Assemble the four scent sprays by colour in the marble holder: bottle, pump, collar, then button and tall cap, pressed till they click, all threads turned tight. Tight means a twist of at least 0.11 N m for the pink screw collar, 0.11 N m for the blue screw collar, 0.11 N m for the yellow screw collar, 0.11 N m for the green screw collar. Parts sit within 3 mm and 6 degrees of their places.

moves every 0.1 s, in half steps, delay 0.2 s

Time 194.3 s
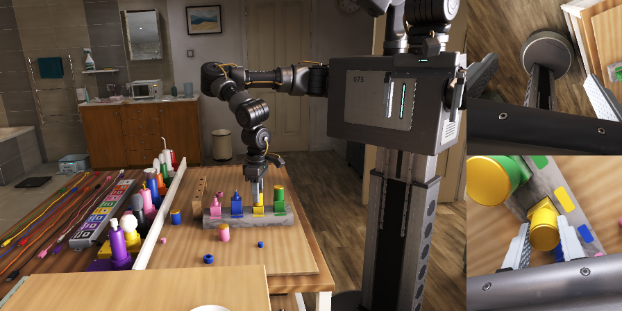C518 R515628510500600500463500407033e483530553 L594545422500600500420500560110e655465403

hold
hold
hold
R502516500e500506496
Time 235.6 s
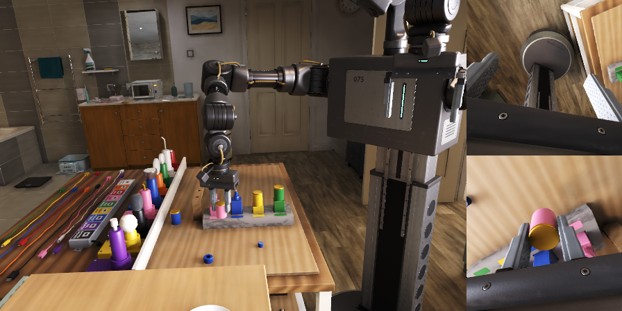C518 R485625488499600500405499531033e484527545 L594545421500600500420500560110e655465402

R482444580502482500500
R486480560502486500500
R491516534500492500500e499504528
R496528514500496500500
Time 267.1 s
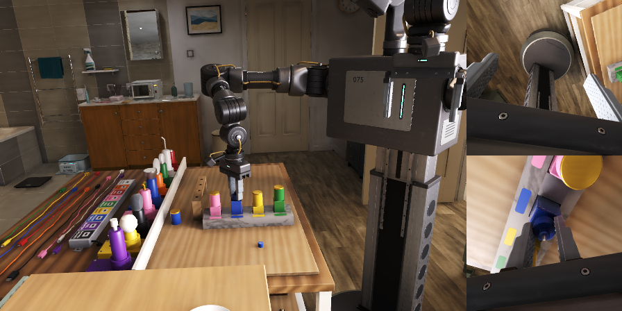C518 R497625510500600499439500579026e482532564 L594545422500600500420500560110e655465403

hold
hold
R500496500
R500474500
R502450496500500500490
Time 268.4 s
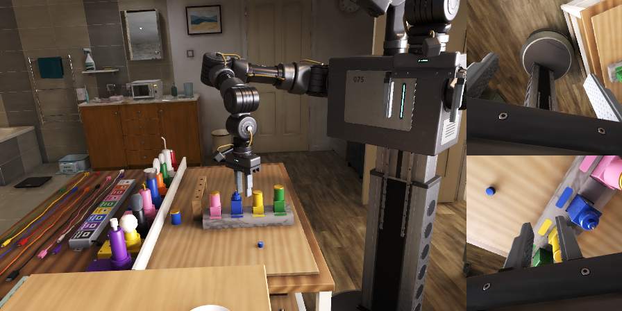C518 R503615494500600500432500573029e485522543 L594545422500600500420500560110e655465402

R534568421498482500500e530552415
R521592449500484500500e522574441
R509598476500488500500e513576468 Le500500500
R500580492498492500500
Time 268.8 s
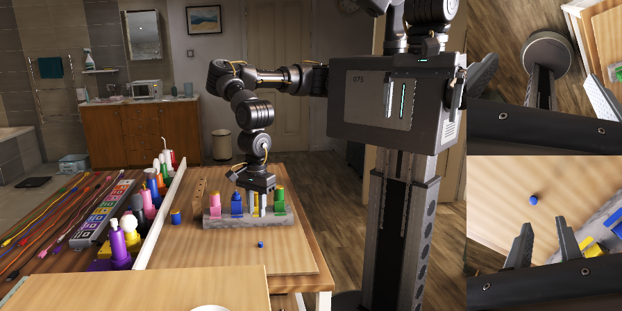C518 R512624472500600500423500564029e492529523 L594545422500600500420500560110e655465402

R498546500
R500518502
hold
hold
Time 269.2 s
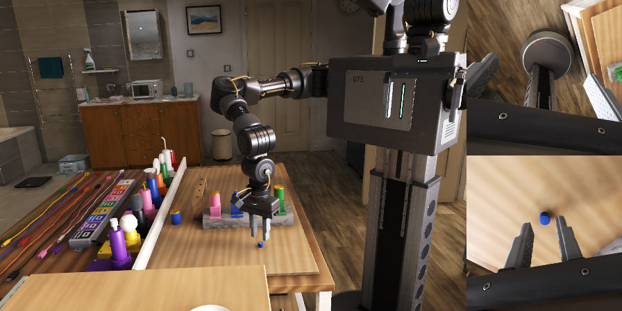C518 R513640469500600500419500559029e493541518 L593545422500600500420500560110e655465402

hold
R500514502502500500500
R500528502
R502534502
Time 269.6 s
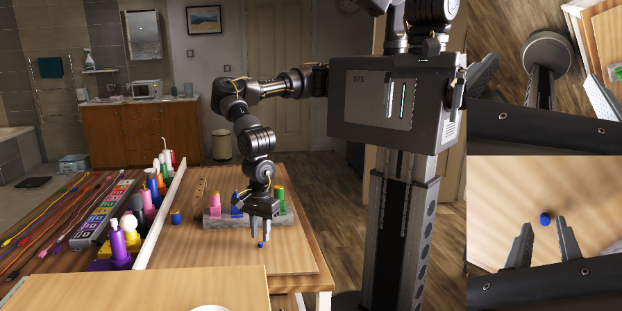C518 R513640469500600499419500559029e493541518 L594545422500600500420500560110e655465402

R500528500
R500518500
hold
hold
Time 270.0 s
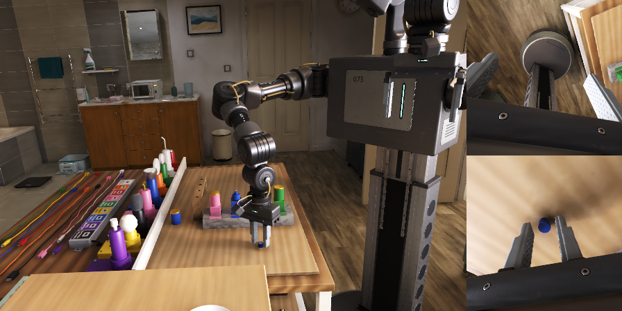C518 R513645469500600500419500559029e494545517 L594545422500600500420500560110e655465402

R502500500500500500471
hold
R500500500
hold
hold
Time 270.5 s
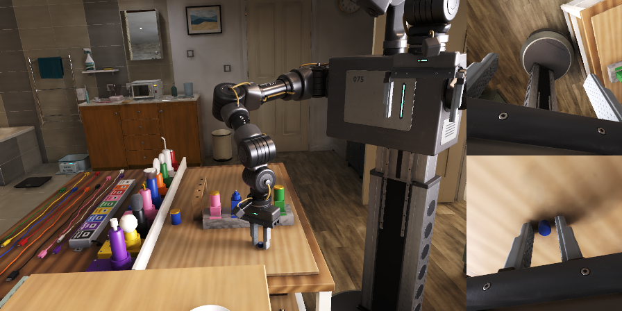C518 R513646469500600500419500559026e494546517 L594545422500600500420500560110e655465402

hold
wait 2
R500480502
R500458506
R493430518
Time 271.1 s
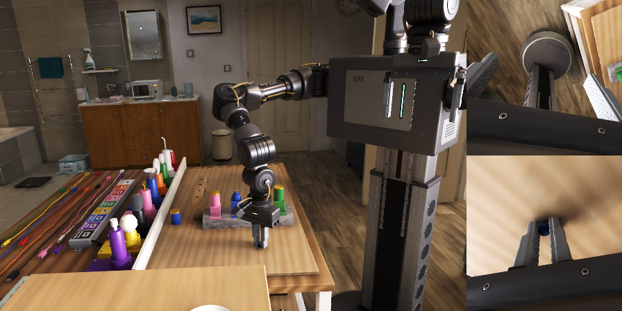C518 R513646469500600500419500559014e494546517 L594545422500600500420500560110e655465402

R487418534e481436539
R474418557e472436561
R468432579e468440581
R463442591
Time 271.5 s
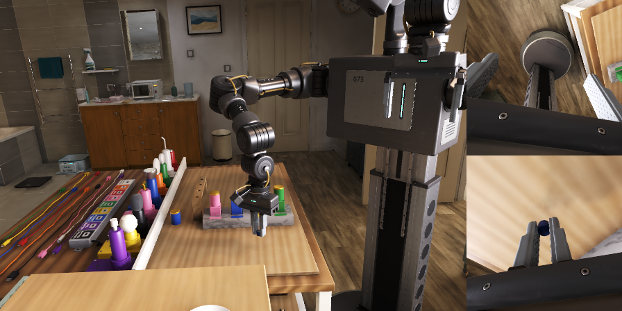C518 R513638471500600500419500559014e492538521 L594545421500600500420500560110e655465402

R463442593
R463444591
R463444591
R463446591
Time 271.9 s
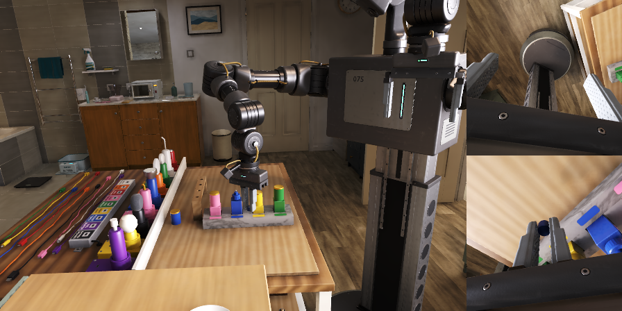C518 R507624485500600500419500559014e486528538 L594545422500600500420500560110e655465402

R466454587
R474486567
R483518542e499506536
R493528520e498512514
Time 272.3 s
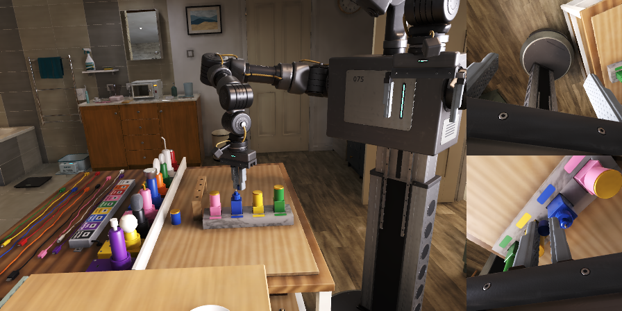C518 R499613505500600500419500559014e483522559 L594545422500600500420500560110e655465402

hold
hold
hold
R500500500
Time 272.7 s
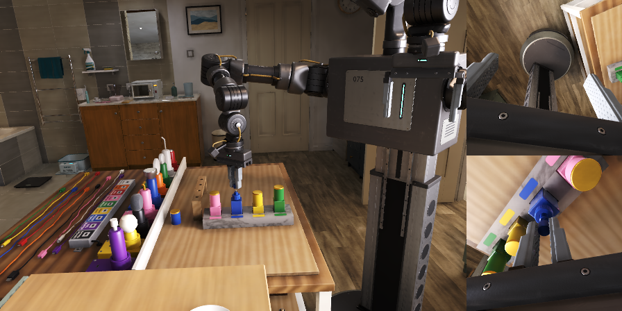C518 R497616510500600500419500559014e483523564 L594545422500600500420500560110e655465402

R500506500
R500514500
R500518500
hold
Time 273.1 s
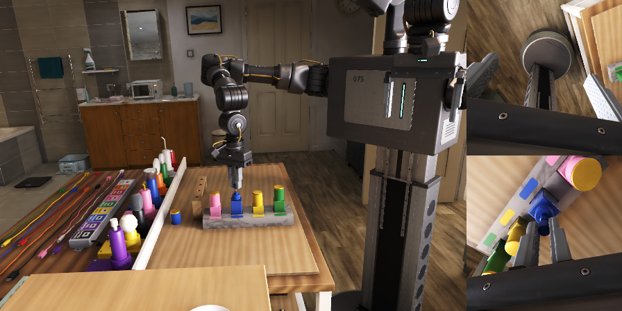C518 R497616510500600500419500559014e483523564 L594545422500600500420500560110e655465402

hold
hold
hold
R500512500
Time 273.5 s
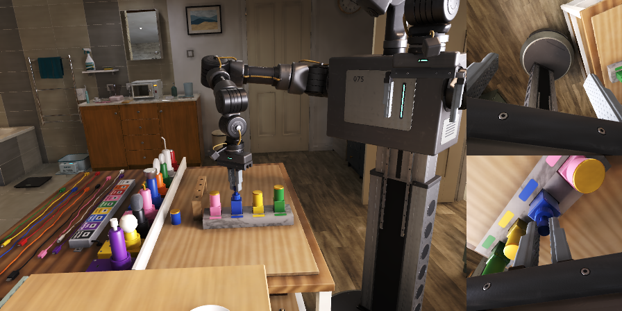C518 R497618510500600500419500559014e483524564 L594545422500600500420500560110e655465402

R500520500
R500526500
R500528500
R500528500
hold
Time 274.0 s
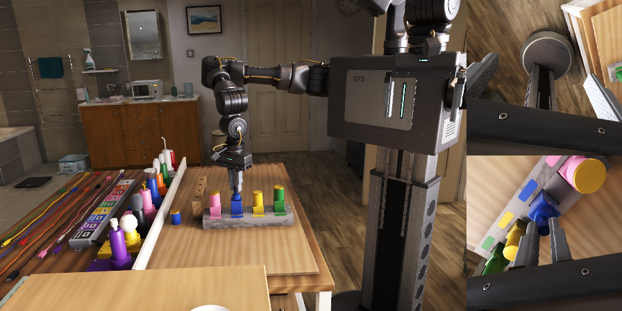C518 R497618510499600500419499559014e483525563 L594544422500600500420500560110e655465402

hold
hold
hold
R500508500
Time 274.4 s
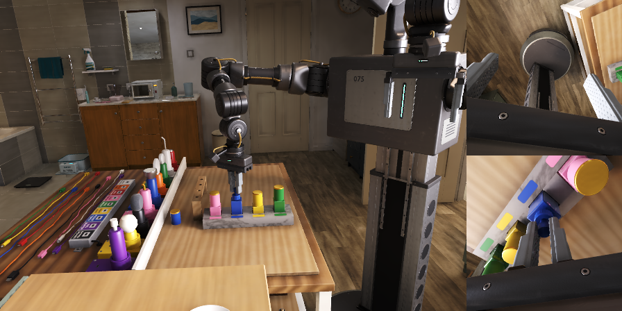C518 R497620510500600500419500559014e483526563 L594545422500600500420500560110e655465402

R500502500
R500500500
R500500500500500500513
hold
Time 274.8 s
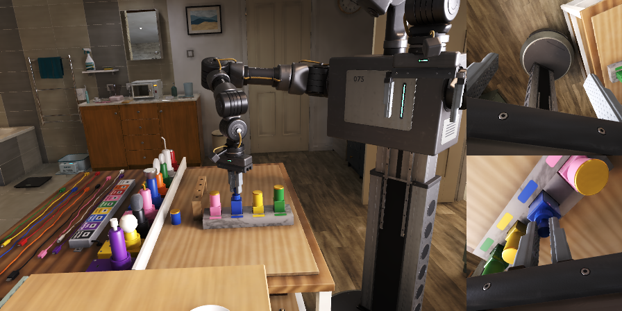C518 R497620510500600500419500559014e483526563 L594545422500600500420500560110e655465402

hold
hold
R500496500
R498478500500502500500
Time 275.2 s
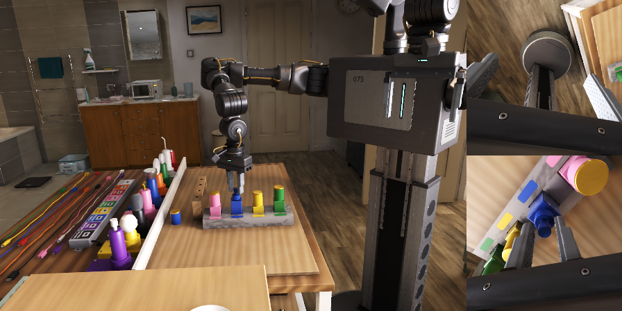C518 R497620510500600500419500559027e482526563 L594545422500600500420500560110e655465402

R492458500500504500520
R458454501500514500500
R424468502500524500500e503480522
R396490503500532500500e502494516
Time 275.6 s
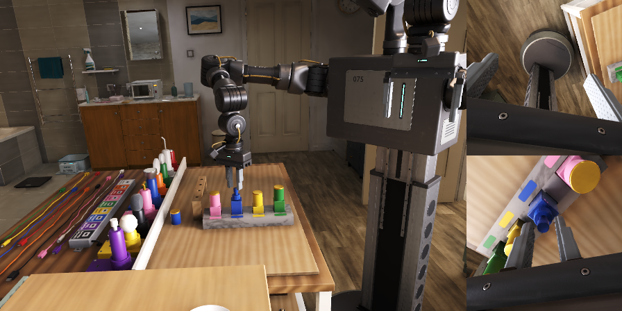C518 R496615510500600500420500560027e483524564 L594545422500600500420500560110e655465402

R386510505500534500500e500504502
R384522505500534500500
R384526503500534502500
R388530503500534502500
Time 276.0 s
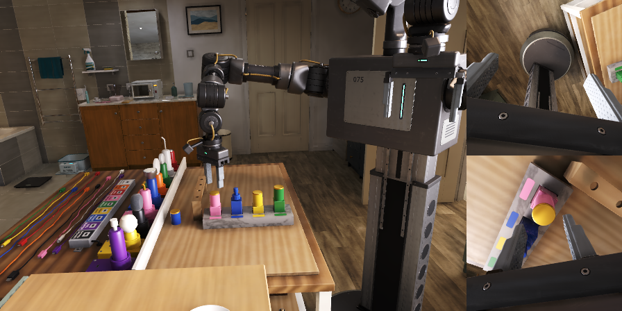C518 R476614511500600500434500575047e483522567 L594545422500600500420500560110e655465403

R390536503500534502500
R396548503500532502500
R406560501500532502500
R434564502500524502500
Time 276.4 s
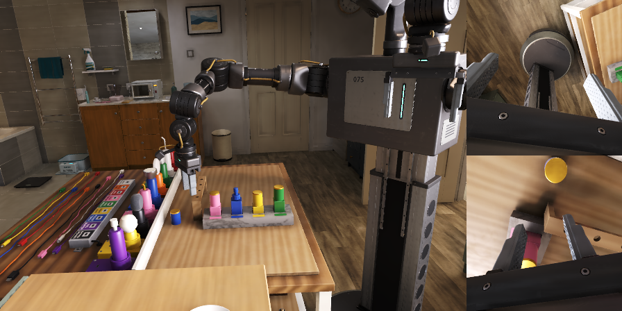C518 R455619511500600500452500588047e482527562 L594545422500600500420500560110e655465403

R462560501500516502500
R486538500500508502500
R496518500
hold
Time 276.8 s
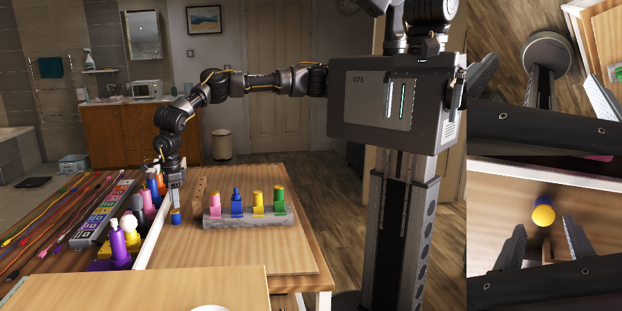C518 R444631512500600500465500594047e482536553 L593545421500600500420500560110e655465403

hold
hold
R500526498
R500548498
R500560498500500498500e505534480
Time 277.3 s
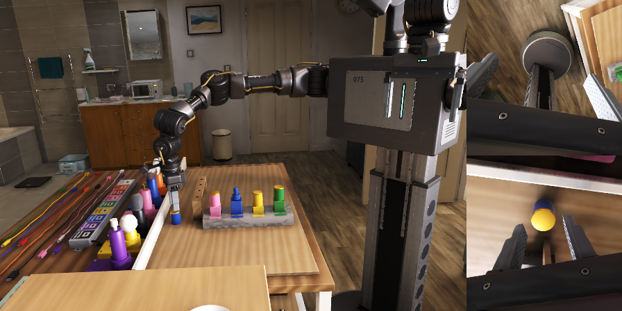C518 R444632512500600500466500594047e482537553 L594545422500600500420500560110e655465403

R500548498e502526484 Le500498500
R500528500
hold
hold
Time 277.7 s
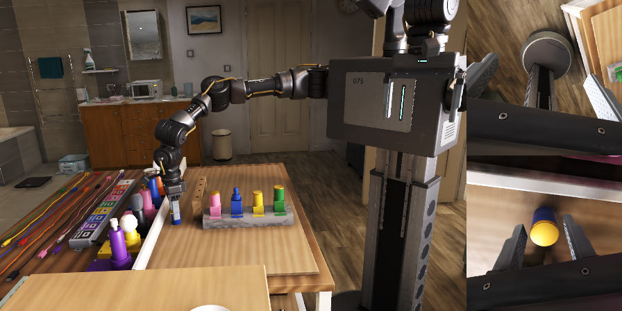C518 R443641511500600500466500594047e483543549 L594545422500600500420500560110e655466403

R502500500500500500460
R500500500500500500460
R500500500500500500460
R500500500500500500467
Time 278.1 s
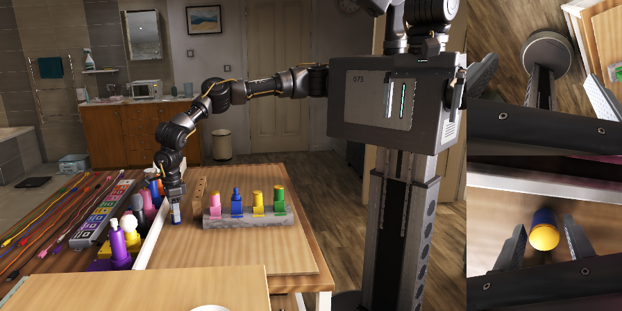C518 R444642511500600500466500594047e483544549 L594545422500600500420500560110e655465403

hold
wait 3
R502478500500496500500
R502454500500490500500
R504418498500484500500
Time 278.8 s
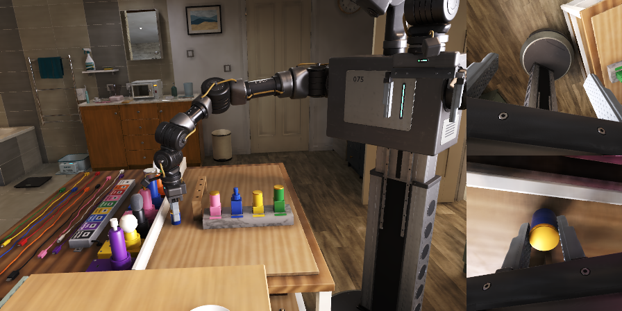C518 R444642511500600500466500594033e483544549 L594545422500600500420500560110e655465403

R510398500500478500500
R524386499500474500500
R542392501500474500500e503418540
R572416498500474500500
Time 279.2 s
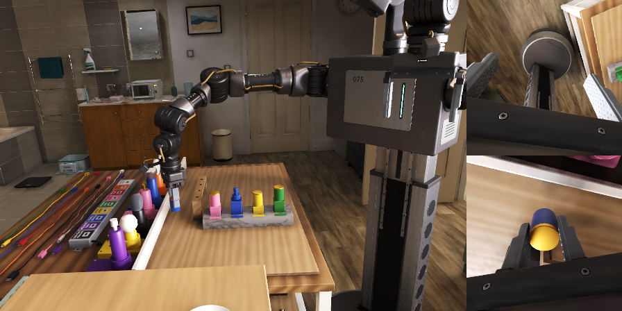C518 R444629511500600500458500591033e482535553 L594545422500600500420500560110e655465403

R598444499500472498500
R614466497500472498500
R618470497500472498500
R618472495500474498500e505474522
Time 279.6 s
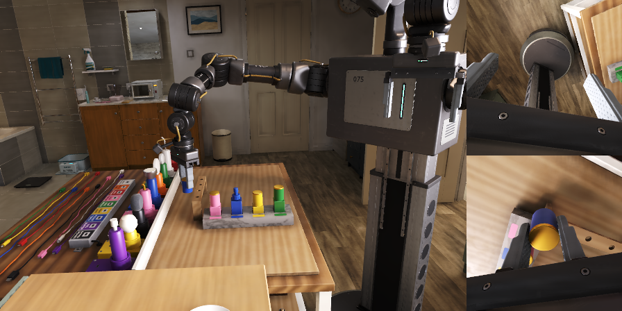C518 R456613511499600500442500582033e483522562 L594545422500600500420500560110e655465403

R620472495500474498500e510458508
R620476495502474498500e508460496
R618484497502474498500e506472488
R590508499500480498500e500496484
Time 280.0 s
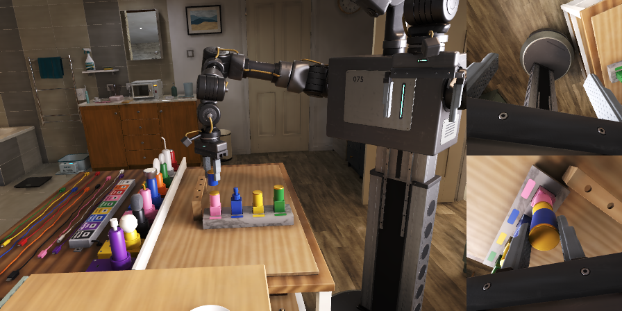C518 R481606510499600499427500569033e484517567 L594545422500600500420500560110e655465403

R556532500500486498500
R526534499
hold
hold
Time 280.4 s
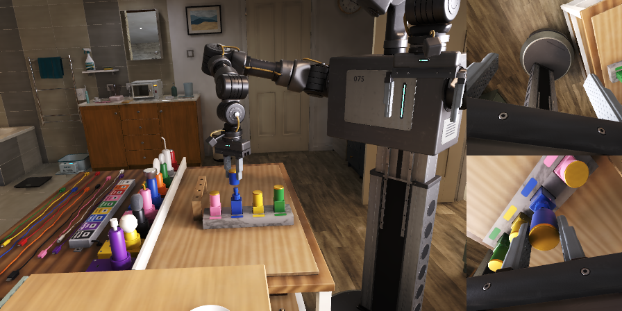C518 R496608510500600500419500559033e485514565 L594545422500600500420500560110e655465403

hold
hold
R500516502
R500534502
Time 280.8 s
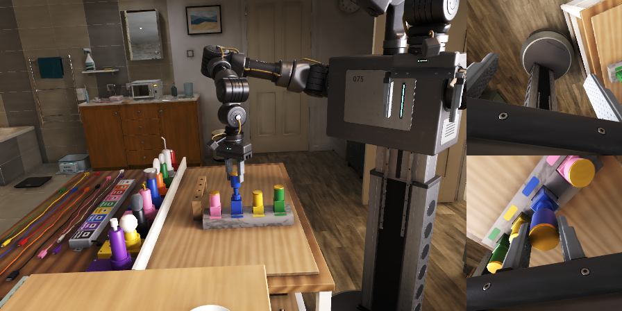C518 R497610510500600500419500559033e484516564 L594545422500600500420500560110e655465402

R500550502
R500552500
R500544500
R500532500
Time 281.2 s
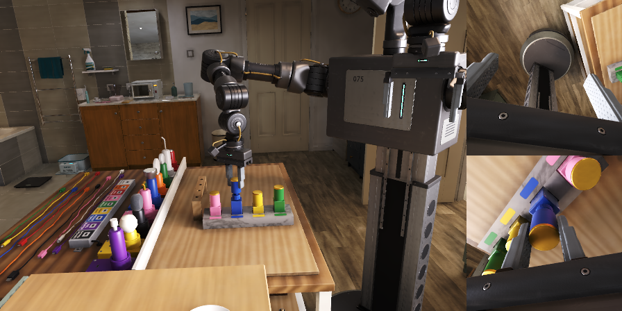C518 R497616510500600500419500559033e484519563 L594545422500600500420500560110e655465402

R500516500
hold
hold
hold
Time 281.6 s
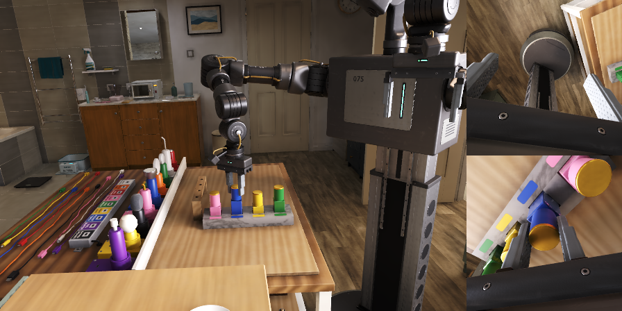C518 R497621510500600500419500559033e483524562 L594545422500600500420500560110e655465402

R500512500
R500520500
R500526500
R502530500
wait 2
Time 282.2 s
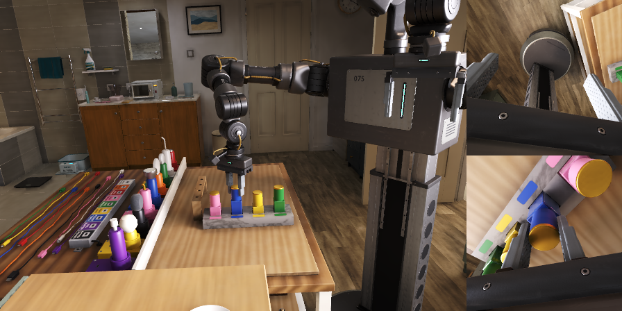C518 R497622510500600500419500559033e483524562 L594544422500600500420500560110e655464402

R502516502
R502504500
R502500500
R502500500500500498513
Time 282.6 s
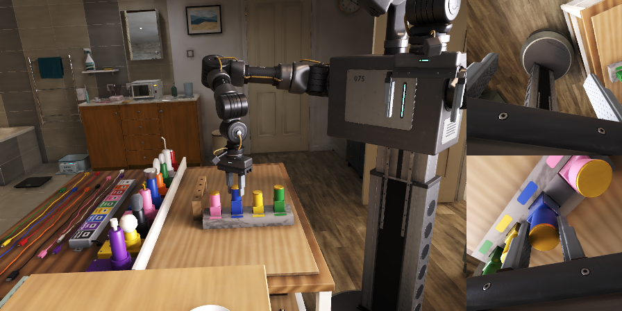C518 R497622510499600500419499559033e483525562 L594545422500600500420500560110e655465402

hold
hold
R500498500
R500496500
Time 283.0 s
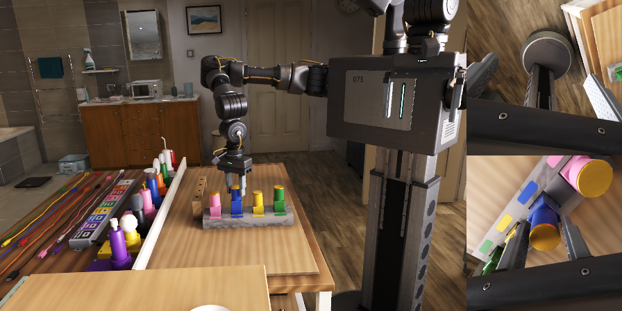C518 R497622510500600500419500559046e483525562 L594545422500600500420500560110e655465403

R500480500e504478500
R500460502500500500534
R504432502
R512414506
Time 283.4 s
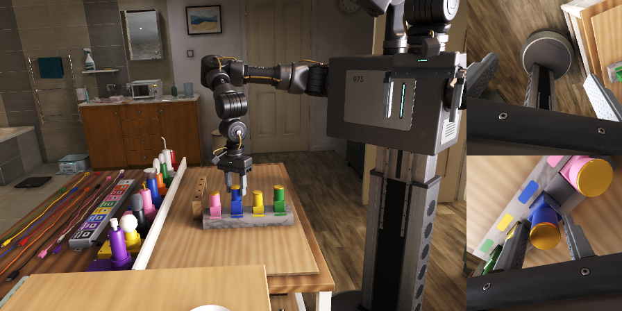C518 R497621510500600500419500559046e483524562 L594545422500600500420500560110e655465403

R528412517
R545424531
R565448544
R575472550e509472524
